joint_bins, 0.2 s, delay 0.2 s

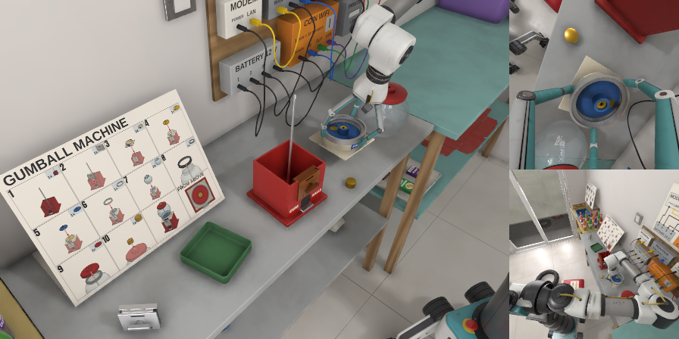R joints 94 94 -106 120 -112 81 -84, 351 -479 82, 9 -24 -97, 39 -89 26, 109, tips 0 -47 198, 61 34 200, -58 32 200. Torso joints 377. Base. Camera 910 318 802, -25 -69 -68, -94 34 0

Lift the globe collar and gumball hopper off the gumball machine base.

127 128 128 128 128 128 128 137 128 128 128 128 128 128 128 128 128 128 128 128 128
